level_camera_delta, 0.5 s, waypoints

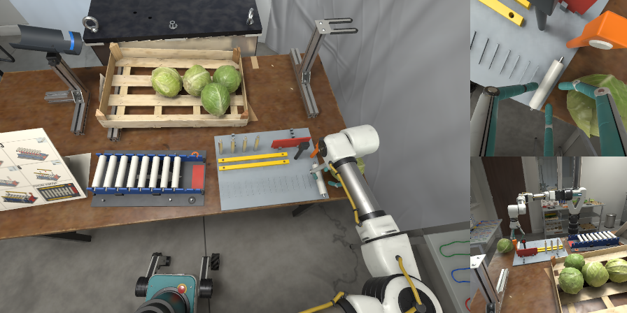R 368 810 289, 8 100 1, 99 -8 12, 47, tips 0 -30 199, 25 15 199, -26 15 199. Base. Camera 868, 3 91 41, 100 -3 0

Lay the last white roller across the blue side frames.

R500532502500500500501t500500500i500500500m500500500 B500500500
